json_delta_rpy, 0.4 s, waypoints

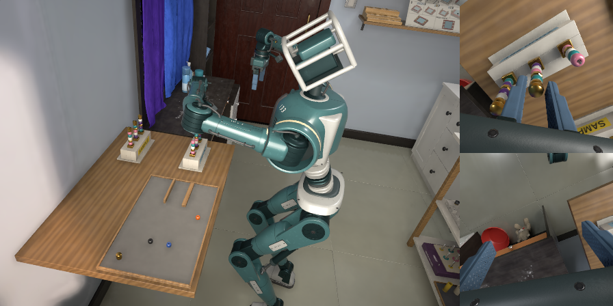R 302 -291 300, 0 0 -100, 0 100 0, 110. L 468 5 151, 0 0 -100, 54 84 0, 25. Base. Camera -13 1121 883, 23 -79 -57, -94 -34 10

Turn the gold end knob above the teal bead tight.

{"right": {"position": {"x": 0.0, "y": 0.1, "z": 0.0}}, "left": {"position": {"x": 0.2, "y": -0.2, "z": 0.1}, "rotation": {"roll": 0.3, "pitch": -0.5, "yaw": 48.5}}}
